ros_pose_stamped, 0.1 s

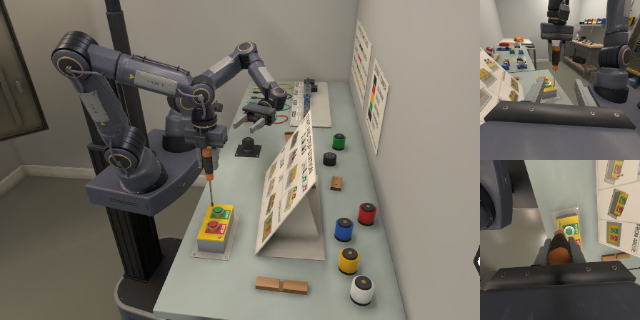R 350 -208 210, -1 -1 -100, 100 6 -1, 32. L 386 12 230, -25 -97 -8, -97 25 0, 56. Base. Camera 757 -1015 769, -31 80 -52, 94 33 -4
right_pose: {position: {x: 0.3499, y: -0.2084, z: 0.2103}, orientation: {x: -0.687, y: -0.727, z: 0.006, w: 0.001}}
right_gripper: {position: 0.0317}
left_pose: {position: {x: 0.3859, y: 0.0118, z: 0.2296}, orientation: {x: 0.451, y: -0.580, z: 0.417, w: 0.535}}
left_gripper: {position: 0.0561}
base: {forward: 0.0000, left: 0.0000, turn_left: 0.000}

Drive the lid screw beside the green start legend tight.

right_pose: {position: {x: 0.3494, y: -0.2082, z: 0.2078}, orientation: {x: -0.830, y: -0.558, z: 0.002, w: 0.002}}
right_gripper: {position: 0.0000}
left_pose: {position: {x: 0.3859, y: 0.0117, z: 0.2296}, orientation: {x: 0.451, y: -0.580, z: 0.417, w: 0.535}}
